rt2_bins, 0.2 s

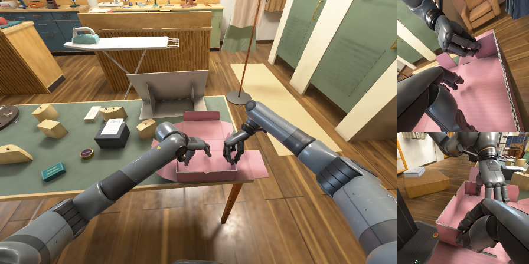R 518 -128 56, -56 -4 -82, -6 100 -1, 0, tips 17 41 123, 24 54 124, 6 55 125, -14 43 57. L 536 29 39, -3 -2 -100, -56 83 0, 96, tips 16 8 122, 29 -106 123, 6 -105 126, -18 -106 121. Base. Head 3 46. Camera 132 4 625, 70 3 -72, 5 -100 0

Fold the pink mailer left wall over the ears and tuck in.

0 128 128 128 128 128 128 255 128 128 128 128 128 128 128 128 128 128 128 128 125 127 143 131 132 154 0 128 131 128 128 128 128 128 126 127 128 128 128 128 128 128 128 128
